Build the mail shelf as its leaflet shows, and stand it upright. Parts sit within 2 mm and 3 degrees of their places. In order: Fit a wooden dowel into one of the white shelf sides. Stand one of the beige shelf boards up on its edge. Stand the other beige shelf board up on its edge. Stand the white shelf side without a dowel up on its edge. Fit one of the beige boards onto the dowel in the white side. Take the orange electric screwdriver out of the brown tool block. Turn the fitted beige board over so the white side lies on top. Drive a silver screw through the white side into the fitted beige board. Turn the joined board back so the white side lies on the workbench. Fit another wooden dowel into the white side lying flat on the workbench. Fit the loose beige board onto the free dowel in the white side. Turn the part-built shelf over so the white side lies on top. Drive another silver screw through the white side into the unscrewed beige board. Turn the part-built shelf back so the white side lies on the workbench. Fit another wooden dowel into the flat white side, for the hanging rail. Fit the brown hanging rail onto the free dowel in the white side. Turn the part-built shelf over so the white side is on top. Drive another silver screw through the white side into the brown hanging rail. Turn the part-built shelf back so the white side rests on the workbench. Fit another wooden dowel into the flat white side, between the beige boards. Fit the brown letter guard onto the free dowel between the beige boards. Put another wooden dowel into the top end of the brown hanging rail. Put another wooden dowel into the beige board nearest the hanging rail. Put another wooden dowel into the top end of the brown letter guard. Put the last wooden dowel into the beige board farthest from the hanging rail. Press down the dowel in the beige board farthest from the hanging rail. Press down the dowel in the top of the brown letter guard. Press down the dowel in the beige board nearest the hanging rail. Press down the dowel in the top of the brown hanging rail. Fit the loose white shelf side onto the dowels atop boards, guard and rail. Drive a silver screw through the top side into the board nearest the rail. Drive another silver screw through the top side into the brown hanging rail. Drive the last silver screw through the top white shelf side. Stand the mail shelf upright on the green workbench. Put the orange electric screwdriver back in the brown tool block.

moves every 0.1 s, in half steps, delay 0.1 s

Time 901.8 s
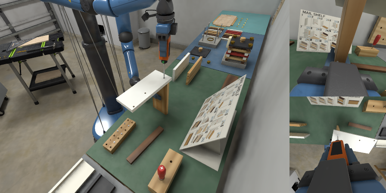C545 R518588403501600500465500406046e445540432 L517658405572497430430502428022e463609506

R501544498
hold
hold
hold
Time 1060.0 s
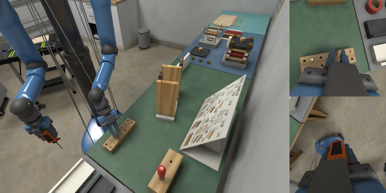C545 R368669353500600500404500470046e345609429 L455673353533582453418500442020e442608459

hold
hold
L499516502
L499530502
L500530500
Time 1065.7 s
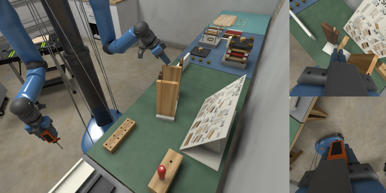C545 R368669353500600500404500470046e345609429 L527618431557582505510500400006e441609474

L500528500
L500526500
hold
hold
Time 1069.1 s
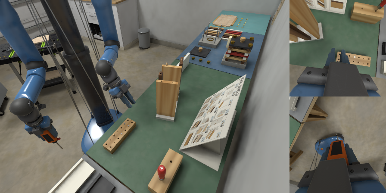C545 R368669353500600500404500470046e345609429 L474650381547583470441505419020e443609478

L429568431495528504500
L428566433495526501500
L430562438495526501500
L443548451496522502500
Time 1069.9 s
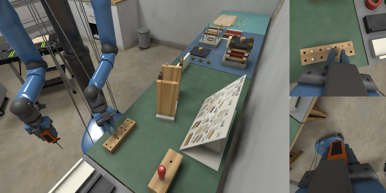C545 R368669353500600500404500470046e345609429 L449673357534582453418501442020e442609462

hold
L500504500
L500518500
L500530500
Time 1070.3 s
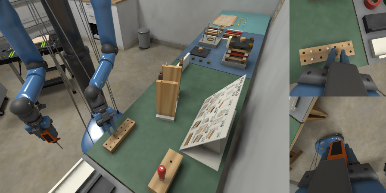C545 R368669353500600500404500470046e345609429 L449673358533582453418500442020e442609462

L502532501
L502524501
L499512502
hold
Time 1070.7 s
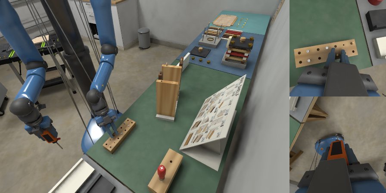C545 R368669353500600500404500470046e345609429 L449680357533582453418500442020e442609461

hold
L500500500500498500480
hold
hold
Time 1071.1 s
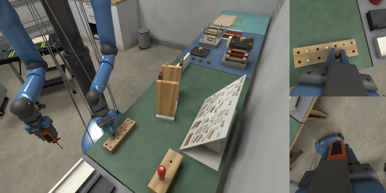C545 R368669353500600500404500470046e345609429 L449680358533582453419500442020e442608460

hold
hold
hold
hold
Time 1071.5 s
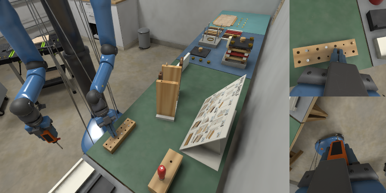C545 R368669353500600500404500470046e345609429 L449680357533582453419500442006e442608460

hold
hold
L502478501
L502454504
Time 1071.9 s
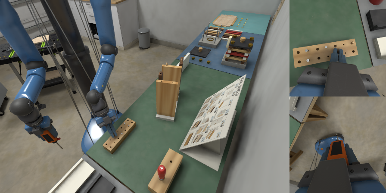C545 R368669353500600500404500470046e345609429 L449680357533582453419500442006e442608460

L514438513500496500500
L532430525500490500500
L552428542500482500500
L568430558501476498500
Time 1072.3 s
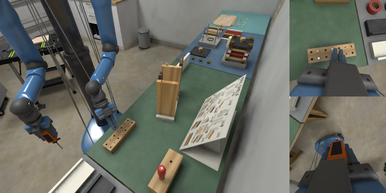C545 R368669353500600500404500470046e345609429 L454665362535582455422500438006e443609466

L576430565504474498500
L576430568504474498500
L575428567503474499500
L575426567503472499500
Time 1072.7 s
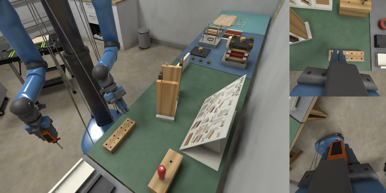C545 R368669353500600500404500470046e345609429 L468652374542583463433501426006e444609476

L573426566504472498500
L571426565504472498500
L574426564501472498500
L576424565501472498500
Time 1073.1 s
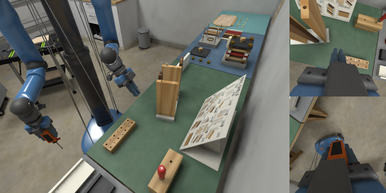C545 R368669353500600500404500470046e345609429 L484635389549583474449503414006e442609480

L576428565500470500500
L578434564498470499500
L585444564498470496500
L588454559498470496500
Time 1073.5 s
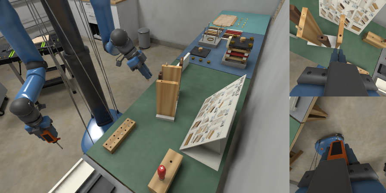C545 R368669353500600500404500470046e345609429 L500620403553583484469501405006e441609477

L577472547498476496500
L557488533499482497500
L531496518
L510498506500496500500
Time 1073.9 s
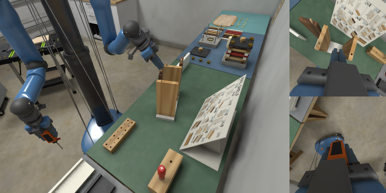C545 R368669353500600500404500470046e345609429 L516613413557582492486500401006e444609471

hold
hold
L498510499498500499500
L497522501
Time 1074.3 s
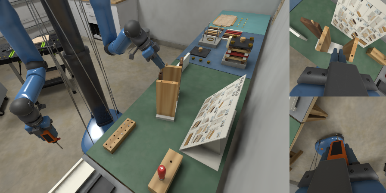C545 R368669353500600500404500470046e345609429 L518613414557582493488500401006e444609471

L497524501
L498518499
L500510500
hold
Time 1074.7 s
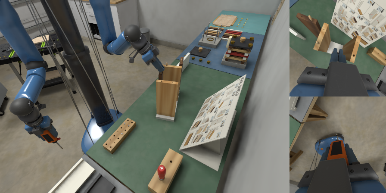C545 R368669353500600500404500470046e345609429 L517617414557582493488499401006e442609474

hold
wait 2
L500510500
L500520500
L500524500
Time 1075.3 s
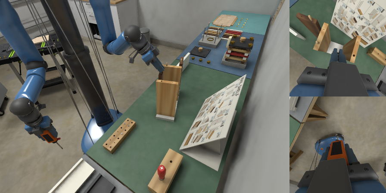C545 R368669353500600500404500470046e345609429 L517618414557582493488499401006e442609474

L500528500
hold
L503522499
hold
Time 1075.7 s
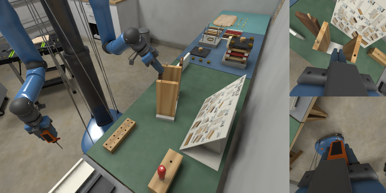C545 R368669353500600500404500470046e345609429 L517620414559581492488499401006e441609475

L502520501
hold
hold
L500508500501500503500
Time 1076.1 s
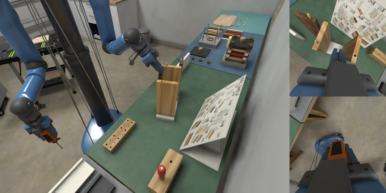C545 R368669353500600500404500470046e345609429 L517620414559581492488499401006e441609475

L500500500500500500514
L500496500498500499500
hold
hold
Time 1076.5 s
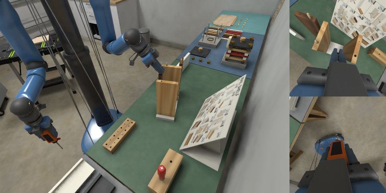C545 R369669353500600500404500470046e345609429 L517620414558581492488499401006e441609476

hold
hold
hold
hold
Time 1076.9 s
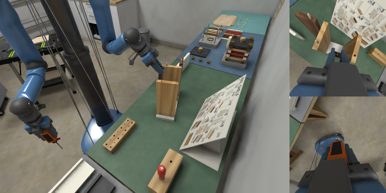C545 R368669353500600500404500470046e345609429 L517620414559580492488499401020e441609476

hold
hold
L491472495500502500500
L480452483500508500500
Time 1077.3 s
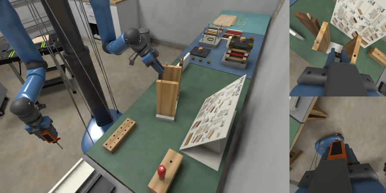C545 R368669353500600500404500470046e345609429 L517620414559581492488499401020e440609476

L455478458503520499500
L431518432504534500500
L424544421503538502500
L426558417503538502500
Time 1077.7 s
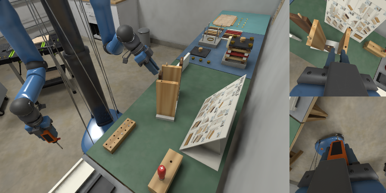C545 R368669353500600500404500470046e345609429 L508616405557581485473501404020e442609475

L429568419503538502500
L432572423502538504500
L432574426501536505500
L432576426500536504500
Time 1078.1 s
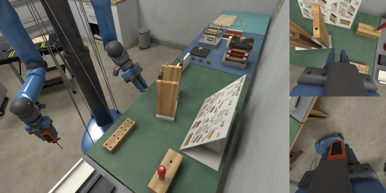C545 R368669353500600500404500470046e345609429 L492630387550582472447503415020e442609476

L431576425498536503500
L428572425498536503500
L425570426499536502500
L426568424497536501500
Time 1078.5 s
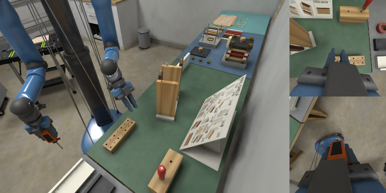C545 R368669353500600500404500470046e345609429 L476647370539583460427502432020e443609472

L424566423496536502500
L424564423497536501500
L423564425497534501500
L427562430497532501500
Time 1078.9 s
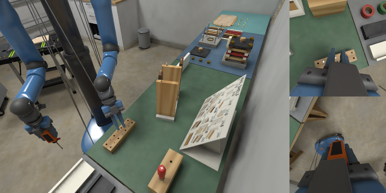C545 R368669353500600500404500470046e345609429 L462659356528583451413501451020e444609462

L442550445499526502500
L458536464499518502500
L478520482499510502500
hold
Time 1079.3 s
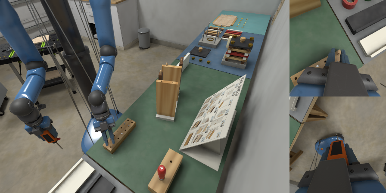C545 R368669353500600500404500470046e345609429 L447673341517582446404501472020e442607451

hold
hold
L500500500
L500508500
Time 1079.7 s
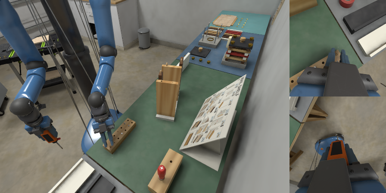C545 R368669353500600500404500470046e345609429 L446673341515582445404500473020e442607450

L499524502
L499532502
L499526502
L500516500
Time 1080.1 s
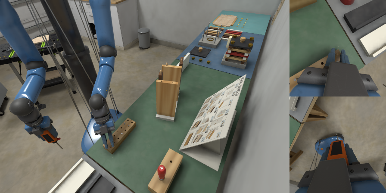C545 R368669353500600500404500470046e345609429 L446678341515582445404500473020e442606449

hold
hold
L499500502500502500480
hold
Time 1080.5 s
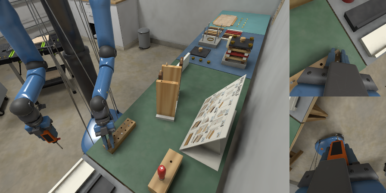C545 R368669353500600500404500470046e345609429 L446680340515582445404500473020e442606448

hold
hold
hold
hold
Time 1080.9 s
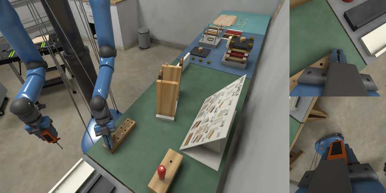C545 R368669353500600500404500470046e345609429 L446680341515582445403500474007e442606449

hold
hold
L502476501
L503452502498498499500
L516438512498494499500
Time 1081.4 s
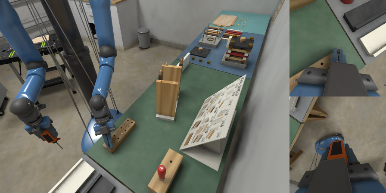C545 R368669353500600500404500470046e345609429 L446677341515582445403500474006e442606449

L533432524500488500500
L557430540502478501500
L576434556502472501500
L584436563500468500500
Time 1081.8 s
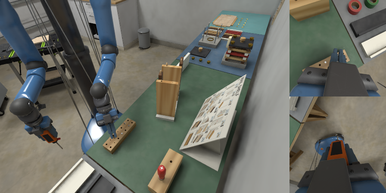C545 R368669353500600500404500470046e345609429 L456662347521582447407500462006e443608457

L584436566501468498500
L584434566503468499500
L584432563503466499500
L581430559501466498500
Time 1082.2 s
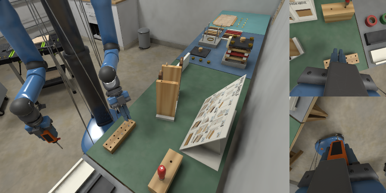C545 R368669353500600500404500470046e345609429 L474647362533583454419500442006e444609467

L580426558501468498500
L579424560498468499500
L579424560498468499500
L579426563499468497500
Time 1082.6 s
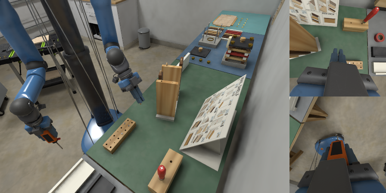C545 R368669353500600500404500470046e345609429 L491631375543582463435499424006e444609469

L577430566499466497500
L580438570499466497500
L579450571499466497500
L566468562500472500500
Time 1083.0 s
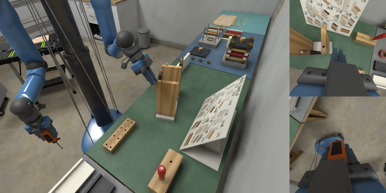C545 R368669353500600500404500470046e345609429 L506617388551582472453499412006e446609467

L548484544502478501500
L528494523
L509498508
hold
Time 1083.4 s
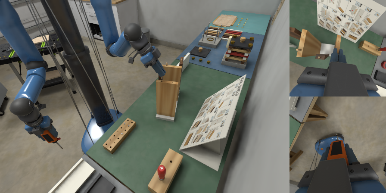C545 R368669353500600500404500470046e345609429 L517613398554582481468499405006e448609465

hold
L499510497500498500500
L499522495503498499500
L499524497
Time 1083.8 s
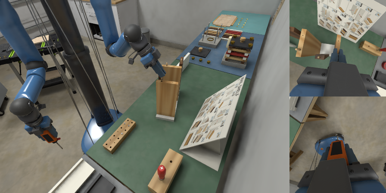C545 R368669353500600500404500470046e345609429 L517614397555582482469500405006e448609465

L500518500
L499510502
hold
hold
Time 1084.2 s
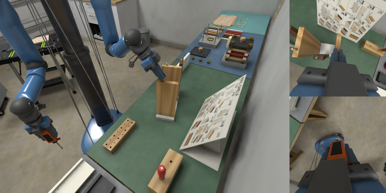C545 R368669353500600500404500470046e345609429 L517618397555582482469500405006e447609466

L500512500
L500520500
L500524500
L500528500
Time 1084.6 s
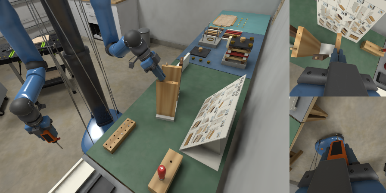C545 R368669353500600500404500470046e345609429 L517619397556581482469500405006e447609467

L500526500
hold
hold
hold
